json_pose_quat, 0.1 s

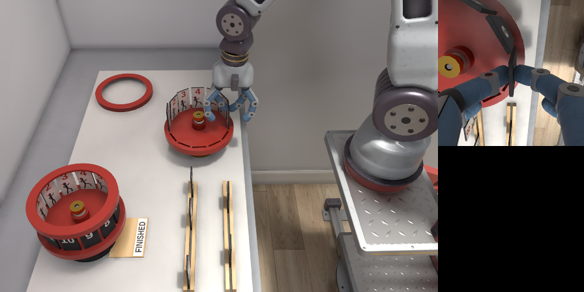R 633 -127 160, 7 0 -100, -100 -4 -7, 0, tips 18 -7 147, 18 9 146, -18 41 147, -18 -41 146. Base. Camera 677 619 807, -2 -70 -72, -100 3 0
{"arm": {"position": [0.633, -0.127, 0.160], "rotation": [0.024, -0.719, 0.694, -0.024], "gripper": 0.000, "thumb": [0.018, -0.007, 0.147], "index": [0.018, 0.009, 0.146], "middle": [-0.018, 0.041, 0.147], "ring": [-0.018, -0.041, 0.146]}, "base": [0.000, 0.000, 0.000]}

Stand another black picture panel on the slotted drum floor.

{"arm": {"position": [0.633, -0.127, 0.157], "thumb": [0.018, -0.003, 0.146], "index": [0.018, 0.003, 0.144], "ring": [-0.018, -0.041, 0.147]}}
